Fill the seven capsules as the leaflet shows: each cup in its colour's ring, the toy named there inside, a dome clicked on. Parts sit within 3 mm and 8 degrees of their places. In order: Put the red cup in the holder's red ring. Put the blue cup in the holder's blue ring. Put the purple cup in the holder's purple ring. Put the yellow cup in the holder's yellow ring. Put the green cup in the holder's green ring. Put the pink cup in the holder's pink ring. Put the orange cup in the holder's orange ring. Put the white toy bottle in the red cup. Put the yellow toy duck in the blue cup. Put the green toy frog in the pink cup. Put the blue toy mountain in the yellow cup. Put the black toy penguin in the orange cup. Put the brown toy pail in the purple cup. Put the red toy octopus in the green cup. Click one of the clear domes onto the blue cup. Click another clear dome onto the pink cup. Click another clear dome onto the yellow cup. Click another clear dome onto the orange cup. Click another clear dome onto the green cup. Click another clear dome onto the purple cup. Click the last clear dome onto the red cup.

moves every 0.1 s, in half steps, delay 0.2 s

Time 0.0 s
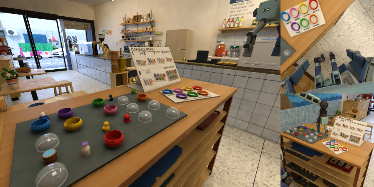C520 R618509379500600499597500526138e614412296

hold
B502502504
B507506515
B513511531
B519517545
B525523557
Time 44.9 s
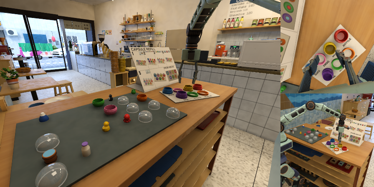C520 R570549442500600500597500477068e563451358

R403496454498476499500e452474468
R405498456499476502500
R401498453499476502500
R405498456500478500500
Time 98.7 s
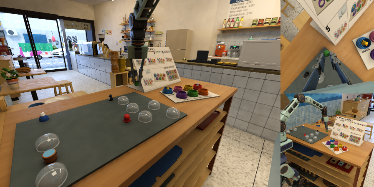C520 R497542425497598520599500513020e531441336

R597494517491498499500
R597496517491498499500
R599496518491498499500
R599500521489496498500
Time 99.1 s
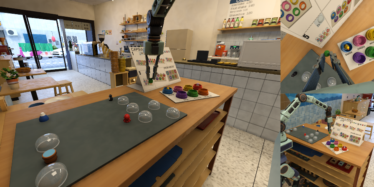C520 R518540428498599513599500515020e541438340

R595500523491496496500
R594502524492498497500
R597504524491498499500
R588506523491498499500
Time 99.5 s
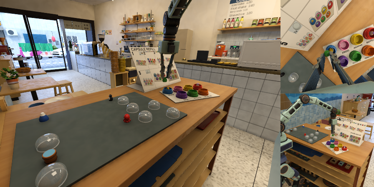C520 R539539433499600505598500518020e550439347

R573512517494498498500
R552516513497498498500
R531516508
R512510503
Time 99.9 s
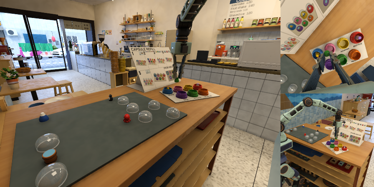C520 R557541438499600500598501520020e559445354

hold
R500500500
hold
hold
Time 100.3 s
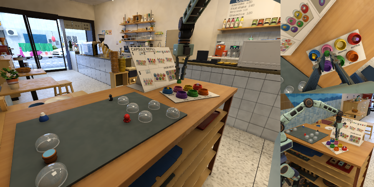C520 R559543439500600500598500520020e561446355

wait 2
R499518502500498500500
R499536502500496500500
R499542502
R499536502
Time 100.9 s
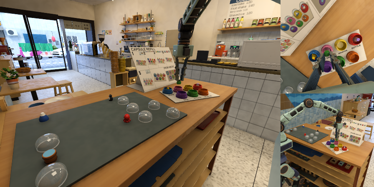C520 R559546439500600500598500521020e561447355

R500530500
R500526500500500500513
R500516500
hold
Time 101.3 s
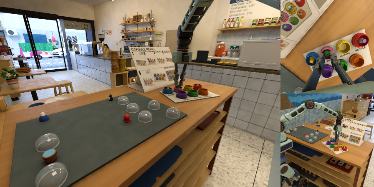C520 R559553439500600500598500522020e560450358

hold
hold
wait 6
R493480496
R481462489500498500497
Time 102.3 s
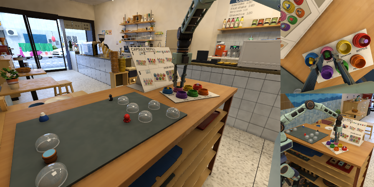C520 R559554439500600499598500522033e560451358

R450462471502492501500
R419480456503486499500
R403490447503484499500e451464458
R403496447502484501500
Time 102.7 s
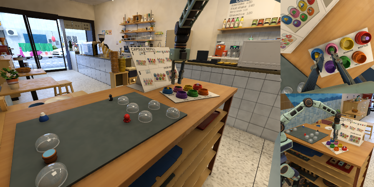C520 R551548434499600500597501526030e558446354

R405498448500484500500
R403498447500484500500
R402498444502484501500
R404498446502486501500
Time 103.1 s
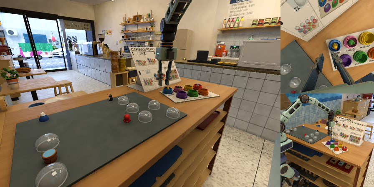C520 R533547424499600502593500536030e549439345

R402498444502486501500
R401498446502484501500
R406498447500486500500
R403500447499486502500
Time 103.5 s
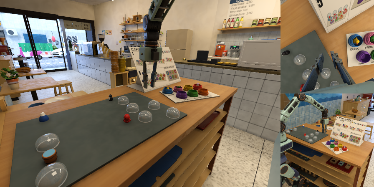C520 R509547410499600504588499547030e541435337

R403500447501484503500
R402498444501484503500
R404498446502486501500
R403498447502486501500
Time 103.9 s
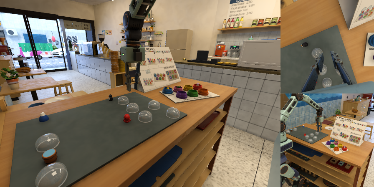C520 R488547398497600504582500557030e534435331

R402500444502484501500
R404498446501484503500
R405498448501486503500
R405498448502486501500
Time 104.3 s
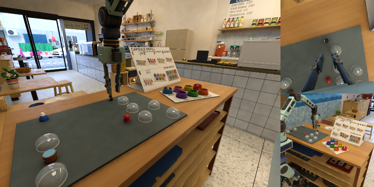C520 R467546385497600505575499566030e525437326

R402498444503484502500
R404500446502484504500
R404498446501486503500
R403498447501486503500
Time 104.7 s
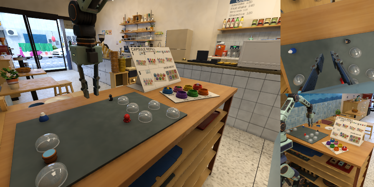C520 R449546375495600505568499573030e516442322

R404500446501484503500
R406500447501484503500
R411504450502484504500
R422508458502486504500
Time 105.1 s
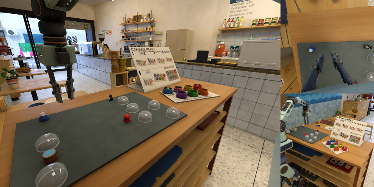C520 R425545361493600505558500582030e507451318

R443514469501490503500
R465518481
R486512493
R495504497
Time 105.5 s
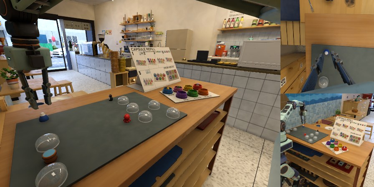C520 R411548353492600505550500586030e498465315

hold
R500500500
hold
hold
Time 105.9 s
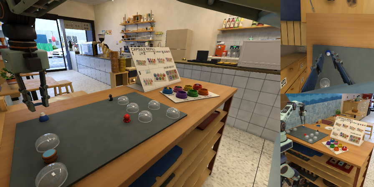C520 R410549352491599505550500586030e496467315

hold
R502514501
R502528504
R502532504
R500526500
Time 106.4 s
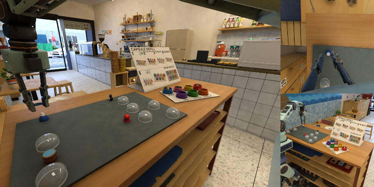C520 R410550352491599505550500586030e497467315

R501514498
hold
hold
R499500502500502500479
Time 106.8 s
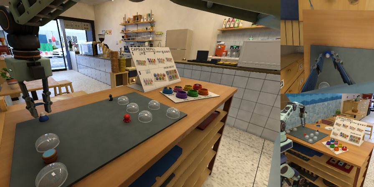C520 R410555353491599505550500586030e496469315

hold
hold
hold
R501500498501500498496
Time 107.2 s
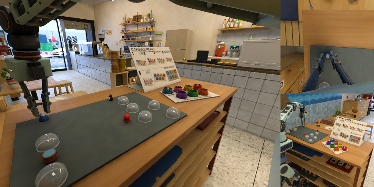C520 R410555353491599505551500586023e496469315

hold
R500500500
hold
hold
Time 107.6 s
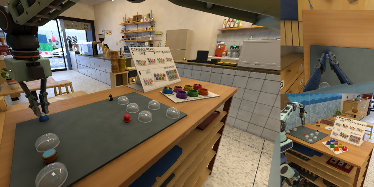C520 R410555352492599506551500586011e496469315

hold
R500474500
R504448501
R527432513499502502500
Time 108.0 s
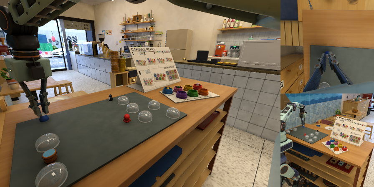C520 R410555353492600505551500586011e496470315

R555438529500506500500
R578458542500512500500
R592482549500518500500
R595496552498520499500
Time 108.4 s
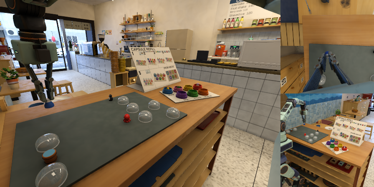C520 R418542357491599506554500584011e501458315

R597498553498520499500
R597500553498518499500
R597500553498516499500
R599500554501518498500
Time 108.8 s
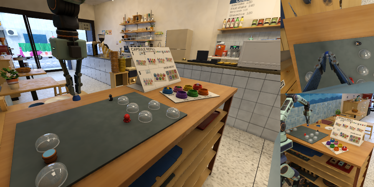C520 R436541367491599507564501577011e513443318

R597500553501518498500e537470506
R595498552498516499500e536474507
R595498552498516499500e537478513
R597500553501518498500
